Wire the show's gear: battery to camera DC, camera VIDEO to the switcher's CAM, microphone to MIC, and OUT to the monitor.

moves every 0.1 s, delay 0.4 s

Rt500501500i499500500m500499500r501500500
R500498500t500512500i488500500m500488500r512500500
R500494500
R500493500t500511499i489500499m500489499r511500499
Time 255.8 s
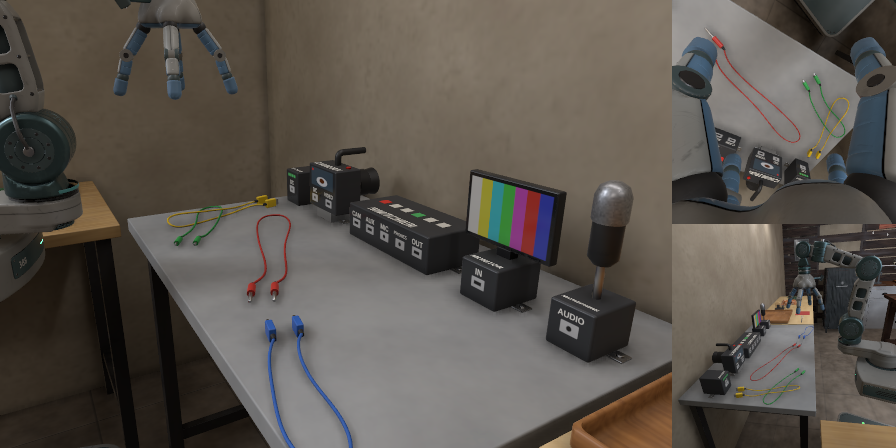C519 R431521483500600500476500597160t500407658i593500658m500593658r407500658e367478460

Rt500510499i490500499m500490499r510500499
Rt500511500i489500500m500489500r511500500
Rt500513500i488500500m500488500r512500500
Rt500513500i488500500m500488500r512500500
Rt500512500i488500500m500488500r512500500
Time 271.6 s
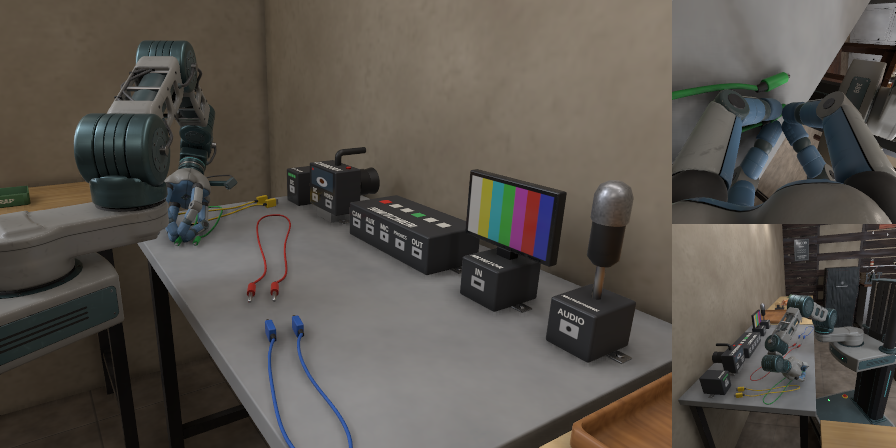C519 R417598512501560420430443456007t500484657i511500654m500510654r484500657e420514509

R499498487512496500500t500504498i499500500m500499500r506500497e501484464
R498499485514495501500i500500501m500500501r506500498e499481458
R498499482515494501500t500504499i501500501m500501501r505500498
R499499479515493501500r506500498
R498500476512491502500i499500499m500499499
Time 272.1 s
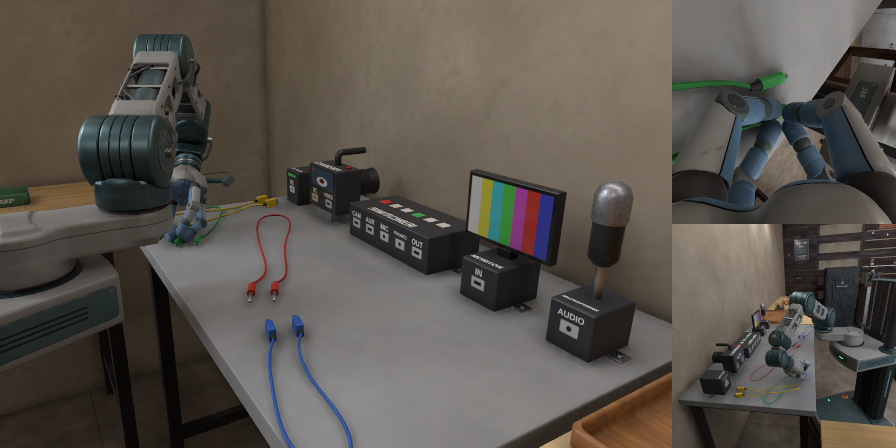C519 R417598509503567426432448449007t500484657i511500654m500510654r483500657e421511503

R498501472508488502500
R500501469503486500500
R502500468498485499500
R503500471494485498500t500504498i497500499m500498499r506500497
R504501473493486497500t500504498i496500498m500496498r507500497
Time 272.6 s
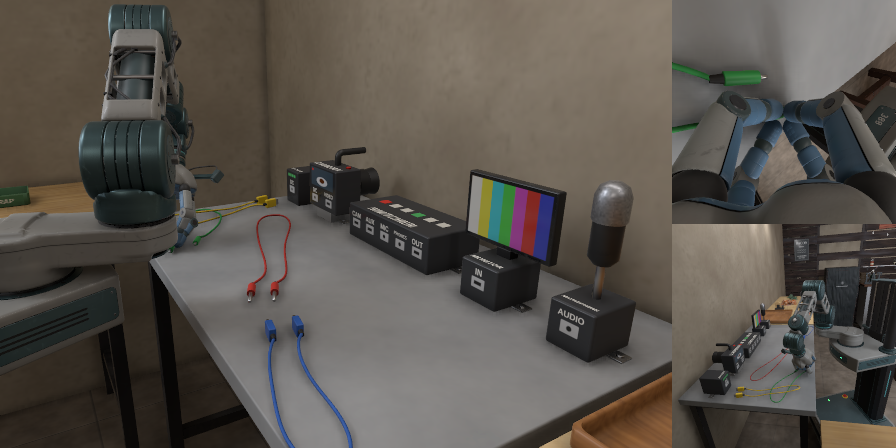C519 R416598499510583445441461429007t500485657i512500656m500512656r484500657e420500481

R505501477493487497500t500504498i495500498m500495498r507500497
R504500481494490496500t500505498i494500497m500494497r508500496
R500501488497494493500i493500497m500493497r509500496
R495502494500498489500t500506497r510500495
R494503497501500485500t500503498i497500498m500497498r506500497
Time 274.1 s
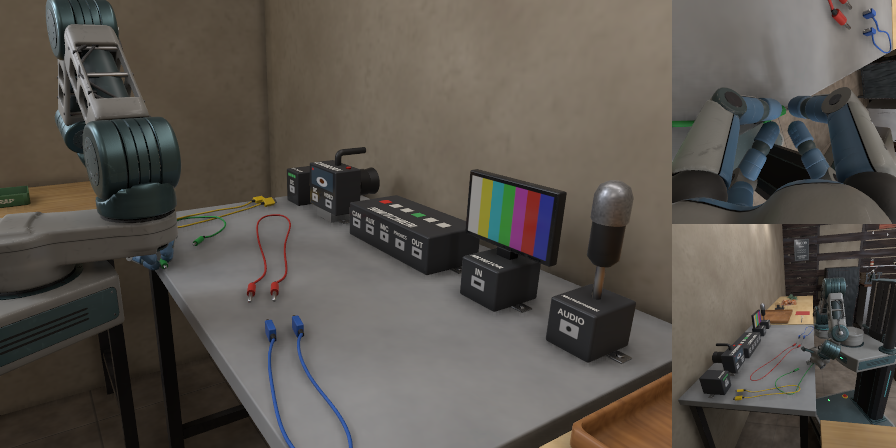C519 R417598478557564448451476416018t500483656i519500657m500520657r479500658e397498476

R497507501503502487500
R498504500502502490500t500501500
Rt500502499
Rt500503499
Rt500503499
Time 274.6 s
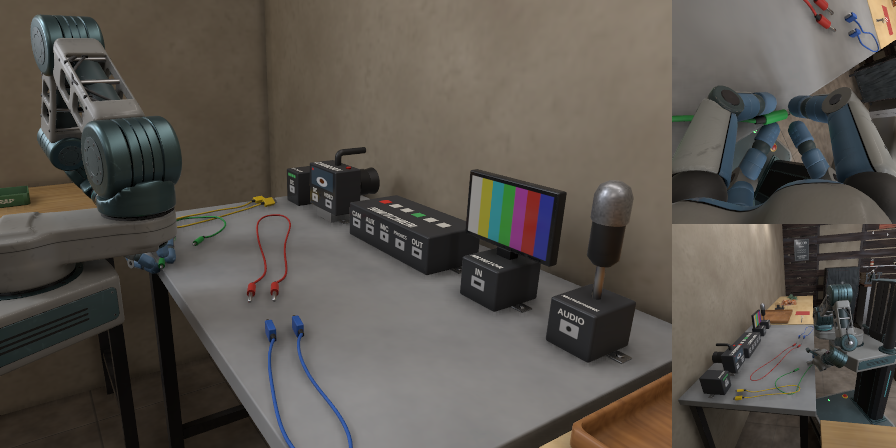C519 R416600478568553448445490417025t500476659i520500657m500520658r480500658e389505479

Rt500503499
Rt500503499
hold
Rt500502499
R500500502
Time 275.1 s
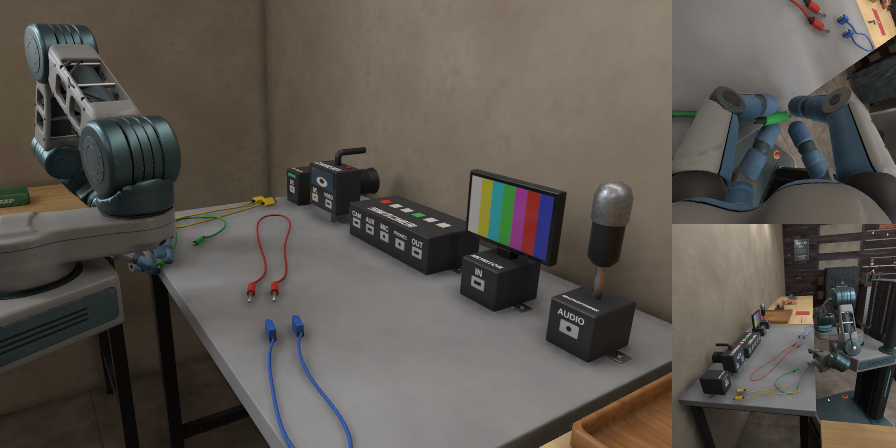C519 R416600478570549449443494418023t500478658i520500657m500520658r480500657e385508481

R498501506
R497501507i496500500m500495500
R499501505
R500501503t500499500i496500500m500495500
Rr501500499
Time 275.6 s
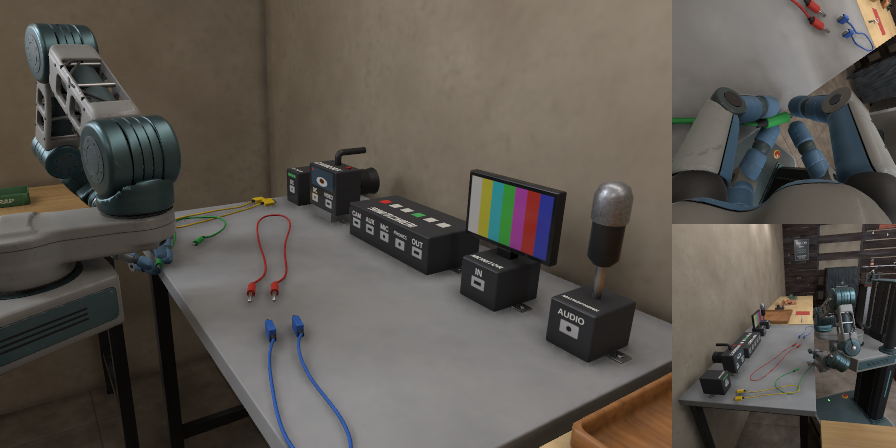C519 R416600478570549448443494418021t500480657i520500657m500520658r480500658e385508481

R500500502t500504498i494500497m500493496r509500496
R498497501t500510496i487500493m500486492r517500492
R497490499t500514493i482500489m500481488r522500488
R495478497
R495476497i489500493m500488492r518500490
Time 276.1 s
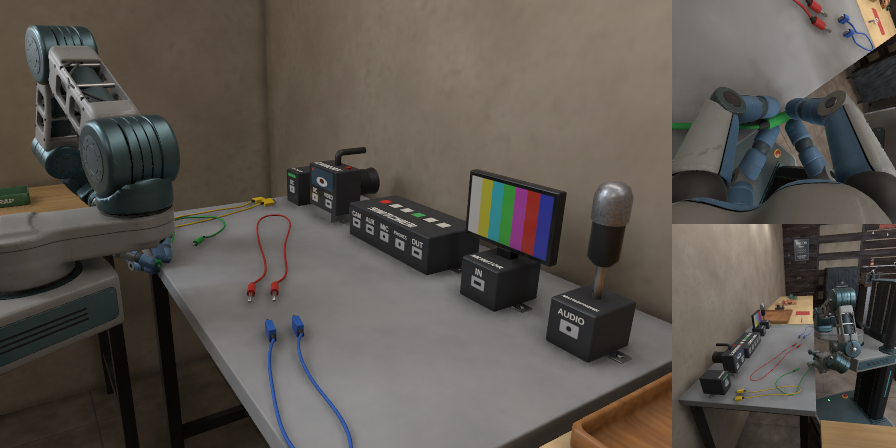C519 R415600480570549448443494418015t500480657i515500657m500515658r480500658e384508483

R497486499t500509495i490500494m500490494r516500491
Rt500508496i492500495r514500492
Rt500506497i494500496m500492495r512500494
Rm500493496
R502500501498501502500
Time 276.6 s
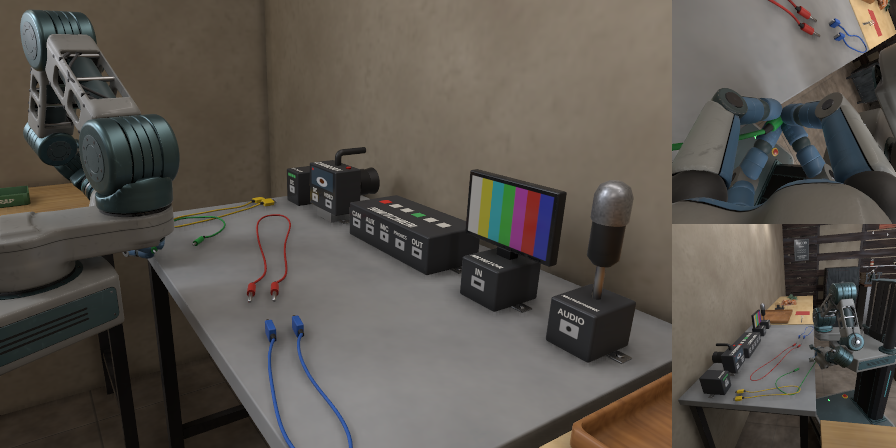C519 R413592479570550449443494418007t500484656i509500654m500509654r484500656e385503480

R505500503496502508500i494500497
R508501504494503513500
R509501505493504515500
R508501505493504515500t500508496i491500495m500490494r514499493
R508501506493504515500t500509496i490500495m500489494r516499492
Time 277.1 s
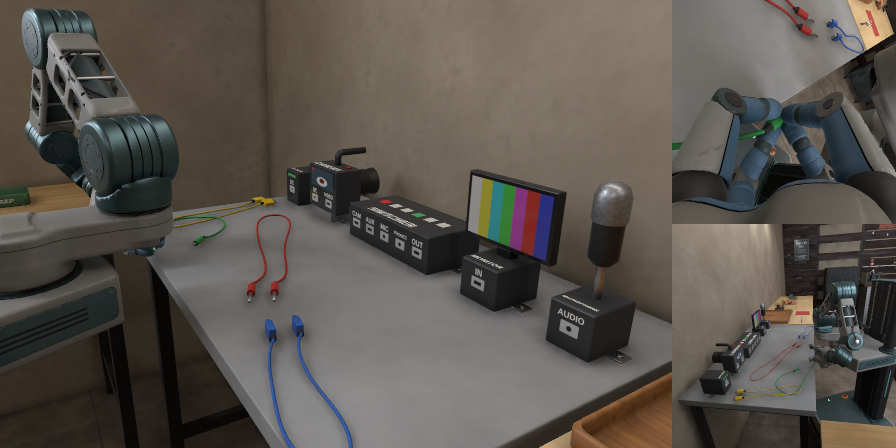C519 R413592479568550447443491418007t500483656i509500653m500509654r483500656e385502480

R509502505493504515500t500510495i489500493m500487492r517499491e523501504
R509502505493503515500t500511495i488500493
R509501504493503515500m500486492
R509501505493504515500m500488493
R507504505495503512500
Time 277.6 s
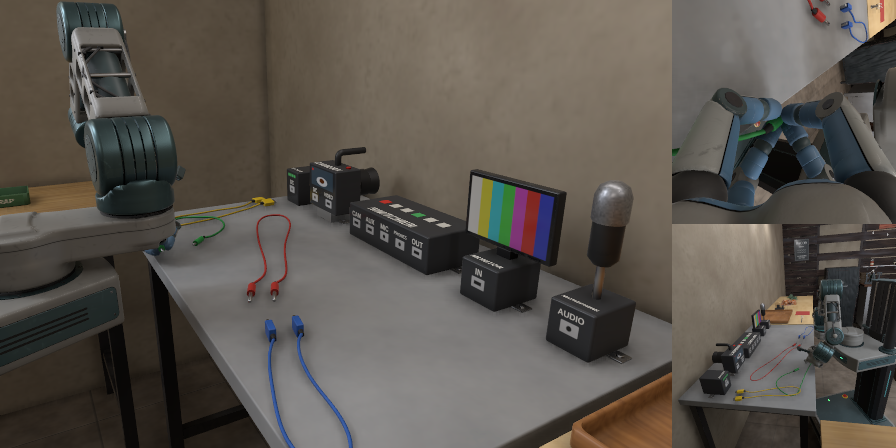C519 R417593482549558435443465425007t500483656i509500654m500510654r484500656e397499483

R504508502497502506500
R501509500t500508496i491500494m500489493r515499492
R500508500t500506497i494500496m500492495r511499494
R500505499t500504498i497500498m500496498r506499497
R500501499t500501500i500500501m500500501r501500500
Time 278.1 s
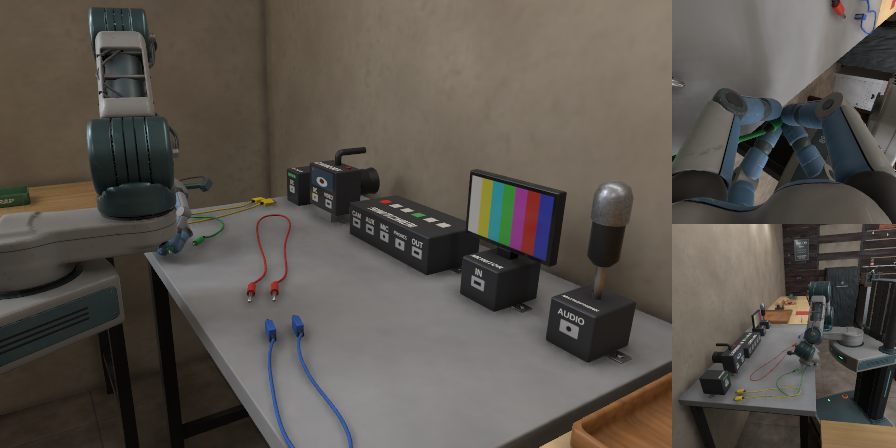C519 R421595484531560426450444434007t500484656i509500654m500510654r484500656e408501487

R501497498t500498500i502500500m500502500r498500500
R501496498t500496499i504500500m500505500r496500499
R501496498t500493500i510500501m500511501r494500500
Rt500492501i511500502m500511502r493500500
Ri511500503m500510502
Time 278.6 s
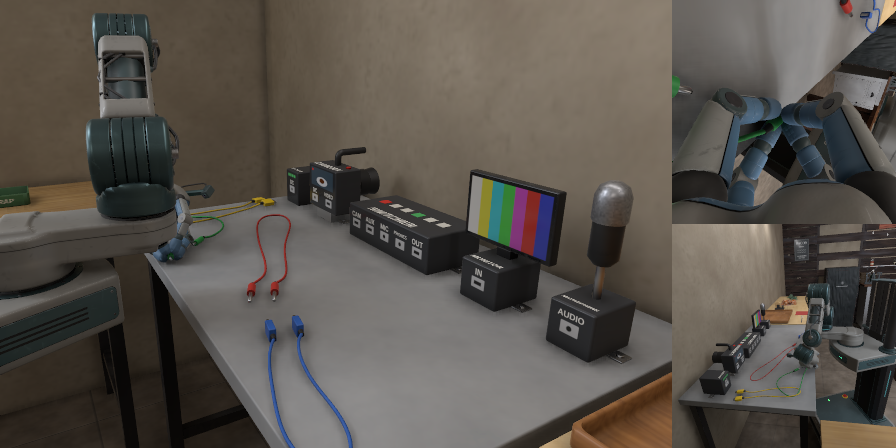C519 R421597484530560426450443434009t500482656i510500654m500510655r482500657e408503489

Rt500499501r498500500
Ri504500502m500504501
Ri503500501r500500501
hold
R500500501501501501500
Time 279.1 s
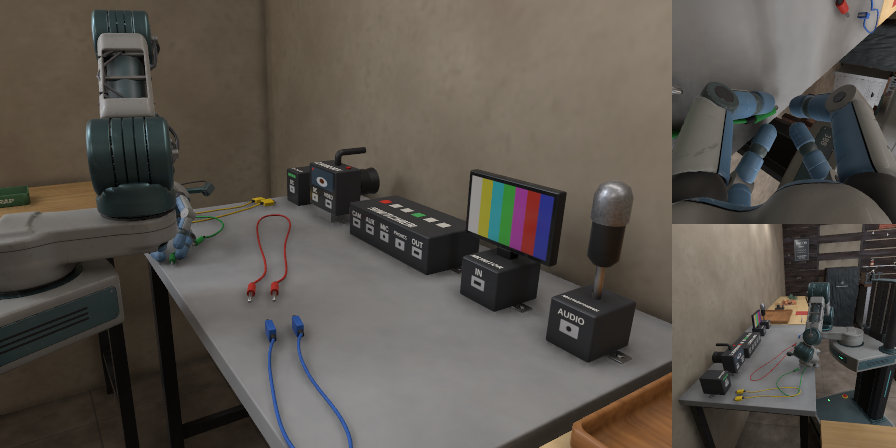C519 R421596483530560426450444434030t500473657i522500656m500523657r474500657e409502488

R501499502504504502500t500499500
R502498503507506502500
R503497504508507502500
R502499504507506502500e515496485
R501502502e508500491
R500504500t500501500i498500500m500498500r503500499e503502498
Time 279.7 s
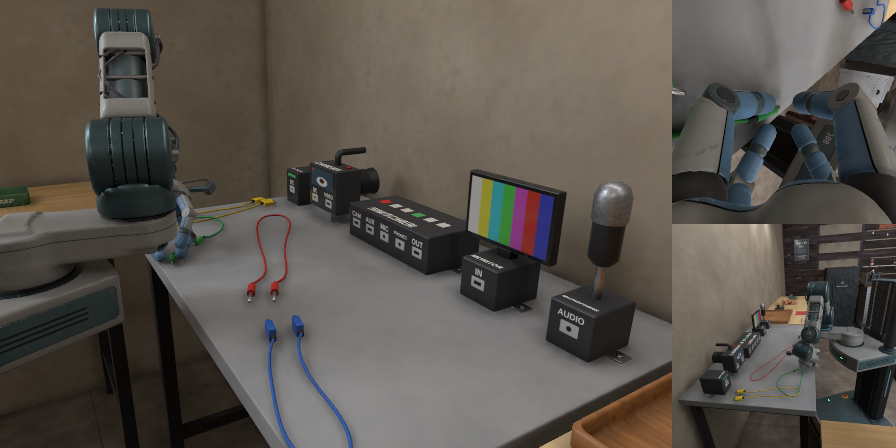C519 R421596484527563427449445434032t500474657i526500657m500525657r474500658e410501486

R500505501t500504499i493500498m500493498r508500497e501503502
R500505501t500505500i496500500m500496500r504500500
R500504501t500502500i496500499m500497499r504500499
R500503501t500504498i493500497m500493497r507500497
Rt500505497i488500495m500489495r511500495
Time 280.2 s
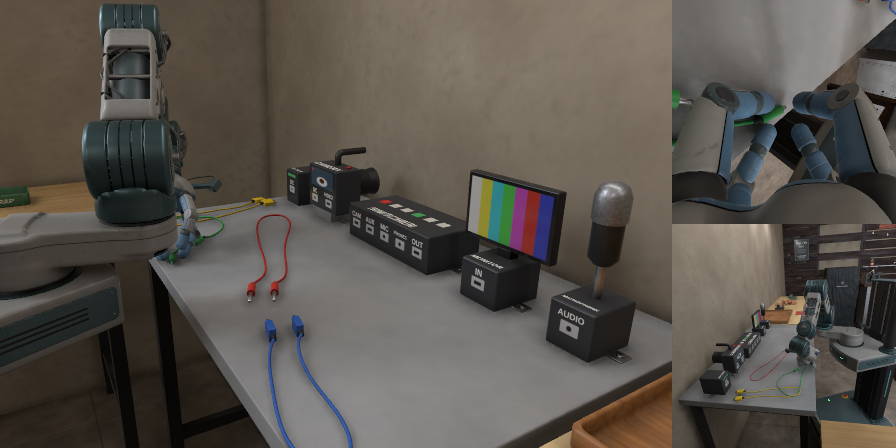C519 R422597485521569431446449433031t500474657i525500657m500525657r475500657e415500481

Rr510500496
Rt500501500i498500499m500498499r504500498
Rt500499501i505500502m500504502r500500501
R500501500
R500502500
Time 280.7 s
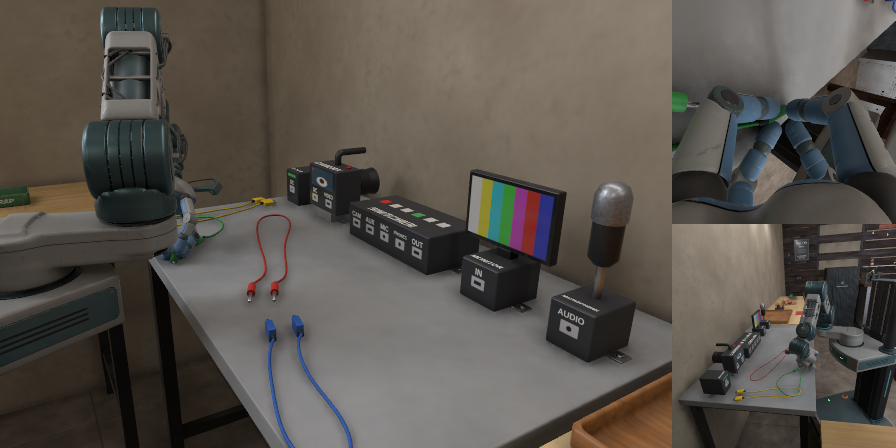C519 R422598486521569431446449433013t500481655i514500654m500514653r484500655e415501482

R500503500i500500501m500501501r503500499
Rt500501500i498500499m500499499r504500498
Rt500501500i496500499m500497499r505500498
Rt500502499i496500498m500496498r506500497
Rt500502499i496500498m500496498r507500497
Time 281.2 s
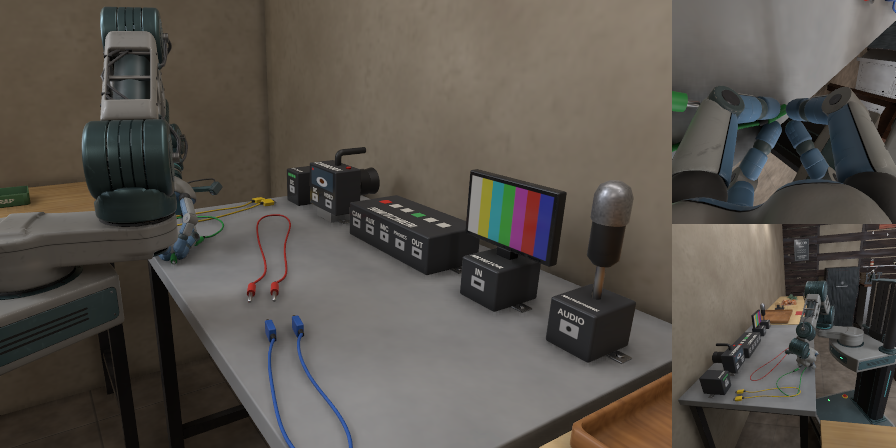C519 R422598486521569431445449433015t500481655i517500655m500516655r483500656e415501482

Rt500503499i497500498m500496498r507500496
R500503500
R500503501
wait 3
R499500501
R499498500501500501500
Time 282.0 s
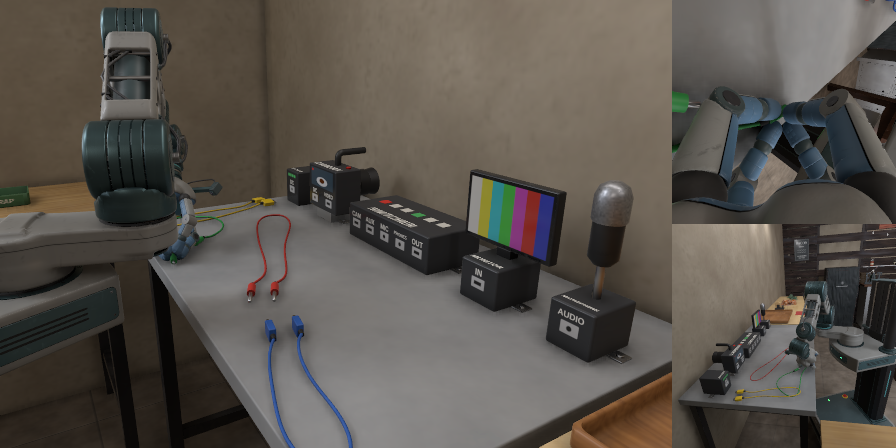C519 R422599486521569430445449433010t500483655i512500653m500512653r484500655e415501483

R497498498505498502500
R496498496509495503500t500502499i500500501m500501500r505500498
R493499495508491503500t500499500i504500502m500504502r501500500
R492499496505488502500i505500502m500505502r500500501
R492500498501487501500t500499500m500504502
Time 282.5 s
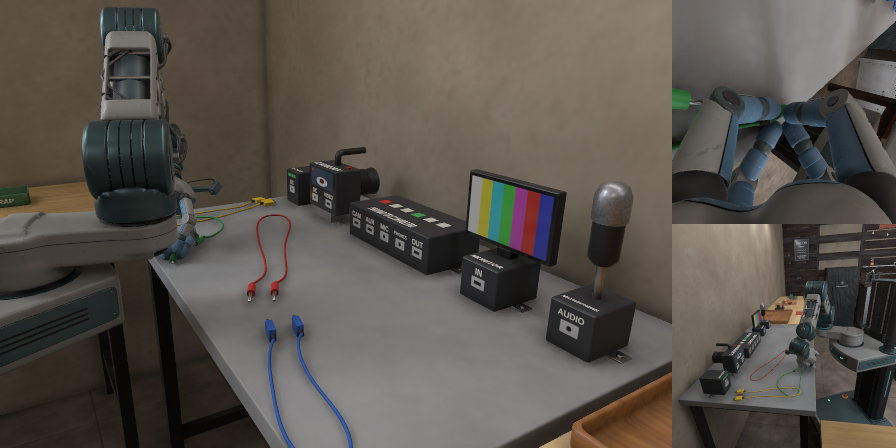C519 R421598486521569431446449433011t500482655i512500653m500512653r484500655e415501482

R493500499499487499500t500501500i502500501m500502501r501500499
R493501499500492494500
R492502498502497490500i499500500m500499500r502500499
R493502497502500486500
R494502497502501484500t500501500i498500499m500498500r503500499
